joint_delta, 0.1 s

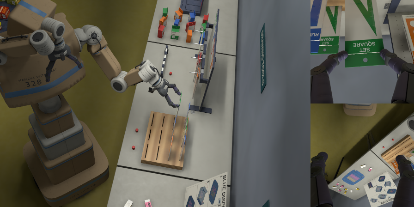R joints 156 -18 -124 50 62 107 -152, 253 48 537, 9 0 -100, 0 100 0, 126, tips 0 -74 146, 0 74 147. L joints 36 11 33 111 -62 -110 -27, 463 535 249, 48 52 -71, -74 67 0, 61, tips 0 42 146, 0 -36 147. Torso joints 578. Base. Camera 1239 -231 1729, -45 36 -82, 54 84 7

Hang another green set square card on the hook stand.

R500500501499499501500500 L514473605550503492379485t500490498i500515497 B500500500
